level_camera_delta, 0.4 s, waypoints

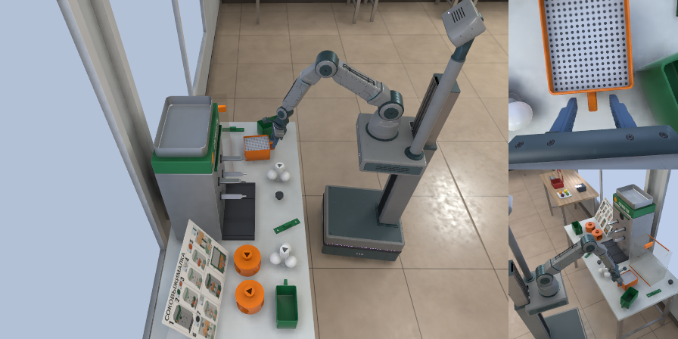R 90 1468 1472, -25 97 -3, -9 0 100, 50. Base. Camera 1547, -1 76 65, 100 1 0

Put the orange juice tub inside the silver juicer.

R494536499500500500500
